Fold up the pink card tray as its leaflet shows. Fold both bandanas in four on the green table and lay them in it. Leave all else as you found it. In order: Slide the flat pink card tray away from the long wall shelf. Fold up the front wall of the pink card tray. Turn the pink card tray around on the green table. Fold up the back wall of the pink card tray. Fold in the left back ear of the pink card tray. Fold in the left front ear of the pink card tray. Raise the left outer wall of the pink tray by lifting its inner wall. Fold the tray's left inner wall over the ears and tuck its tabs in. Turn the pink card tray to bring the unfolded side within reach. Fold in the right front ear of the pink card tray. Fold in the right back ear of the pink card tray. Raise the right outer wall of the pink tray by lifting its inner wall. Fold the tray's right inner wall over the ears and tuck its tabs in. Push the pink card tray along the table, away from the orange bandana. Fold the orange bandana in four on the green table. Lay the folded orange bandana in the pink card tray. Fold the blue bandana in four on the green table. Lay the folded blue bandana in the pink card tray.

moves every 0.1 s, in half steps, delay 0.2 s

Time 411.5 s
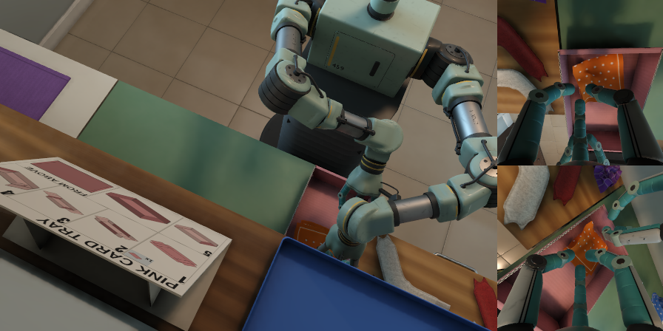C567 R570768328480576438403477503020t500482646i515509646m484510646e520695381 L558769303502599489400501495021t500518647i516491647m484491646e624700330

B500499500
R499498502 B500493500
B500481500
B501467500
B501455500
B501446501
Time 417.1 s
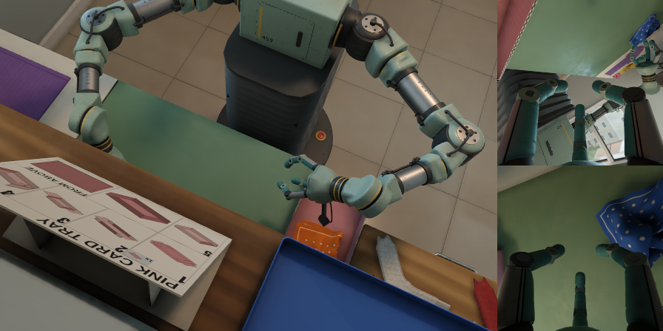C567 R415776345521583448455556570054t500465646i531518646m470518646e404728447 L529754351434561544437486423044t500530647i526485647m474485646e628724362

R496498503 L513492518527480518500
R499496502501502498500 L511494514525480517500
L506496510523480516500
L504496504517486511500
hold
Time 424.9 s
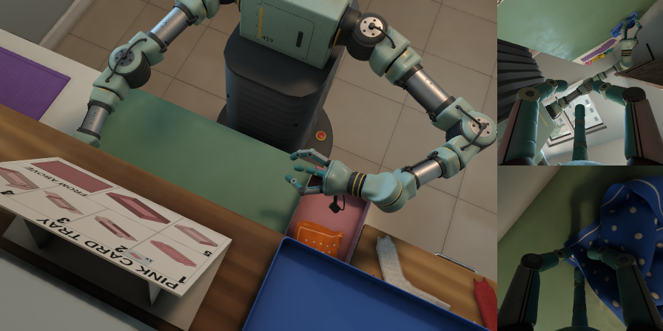C567 R397794329502587451496549587028t500477647i519509647m481510646e423735423 L532752356415534540457500410044t500530647i526485647m474485646e640731372

R502502505t500505500i496499500m504499501
R502504505t500504500i496499500m504499500
R502504505t500504500i496499500m504499500
R502504505t500505500i496499500m504499500
R502504505i496499501
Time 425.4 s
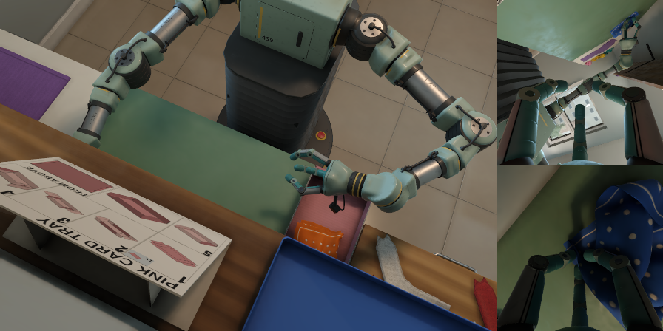C567 R397794329502587451495549587014t500485646i513507646m486507646e423735423 L532752356415534540457500410044t500530647i526485647m474485646e640731372

R502506505t500504500i496499501m503499501
Rt500505500i496499501m503499501
Rt500505500i495499500m504499501
Rt500506500i495498500m505499500
R503508504t500501499i499501500m506499500
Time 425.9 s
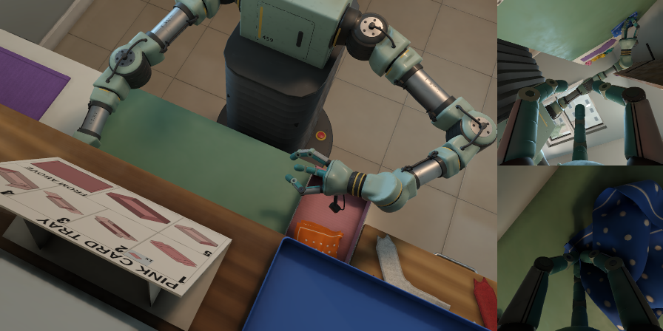C567 R397794329502587451495549587004t500490647i509503647m490504646e423735423 L532752356415534540457500410044t500530647i526485647m474485646e640731372

Rm507498499
Rt500501498m508498499
Rt500508497i492497496m508498496
Rt500517491i480490487m519492486
Rt500526484i470485476m529486475
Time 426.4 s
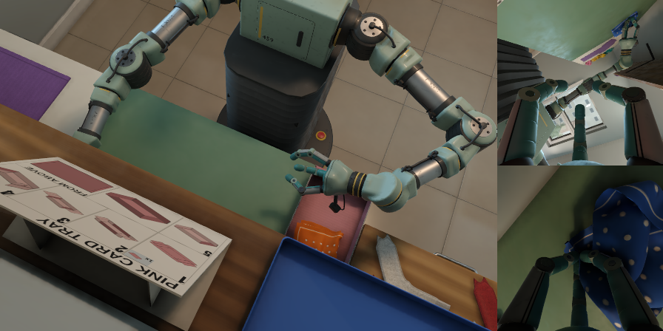C567 R397794329502587451495549587002t500490647i509503647m493502648e424735423 L532752356415534540457500410044t500530647i526485647m474485646e640731372

R504506506t500528482i467483473m531484472
Rt500527482
hold
R504508506
hold
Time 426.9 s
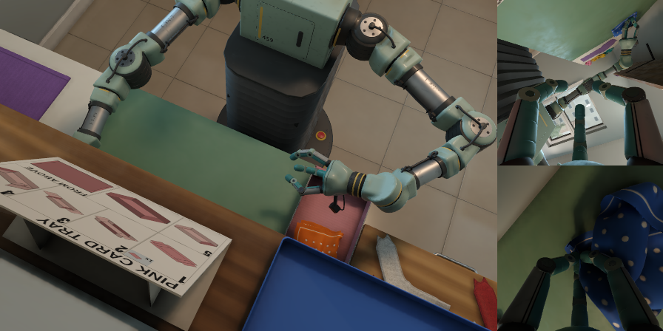C567 R397794329502587451495549587000t500492647i508504647m495502647e423735423 L532752356415534540457500410044t500530647i526485647m474485646e640731372

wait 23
R512496508
R521484513
R528472516
R533462519
R540462522
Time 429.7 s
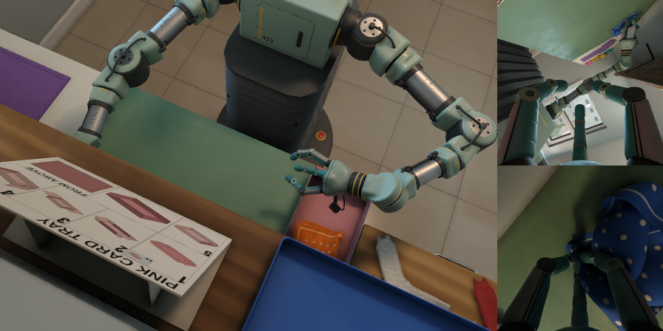C567 R399794329502587451495549587000t500492647i508504647m495502647e421735425 L532752356415534540457500410044t500530647i526485647m474485646e640731372

R546466525
R547468526
R547466526
R549466527
R546466528
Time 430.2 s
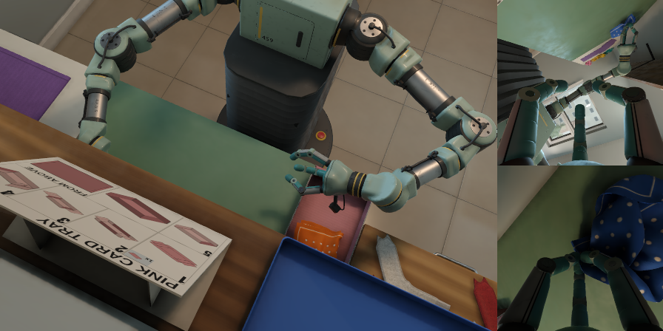C567 R407786334502587451495549587000t500492647i508504647m495502647e413730433 L532752356415534540457500410044t500530647i526485647m474485646e640731372

R543468526
R539470524
R536472522
R530474520
R520482514
